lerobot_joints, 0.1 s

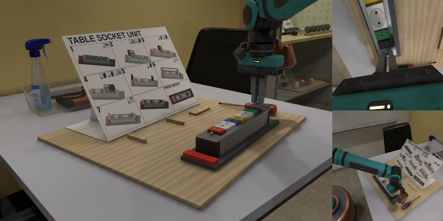R joints 9 13 97 0 70 51, 765 -109 93, 0 0 -100, 87 50 0, 8. Camera 61 414 335, 90 -32 -30, -35 -94 -3
{"j1.pos": 8.9, "j2.pos": 12.9, "j3.pos": 96.6, "j4.pos": 0.1, "j5.pos": 70.2, "j6.pos": 51.0, "grip.pos": 7}

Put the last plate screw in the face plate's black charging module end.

{"j1.pos": 8.8, "j2.pos": 12.8, "j3.pos": 96.3, "j4.pos": 0.0, "j5.pos": 70.7, "j6.pos": 51.1, "grip.pos": 0}
